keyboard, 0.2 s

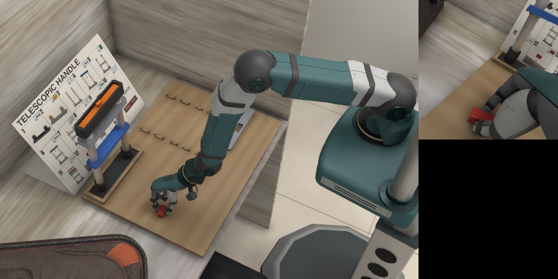R -130 1418 851, -12 94 -31, -93 0 37, 6, tips 15 31 125, 16 60 126, 7 45 63. Base. Camera 1456, 0 79 62, 100 -1 0

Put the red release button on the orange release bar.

> z7 thumb 0 -5 0 index 0 5 0 middle 0 0 1
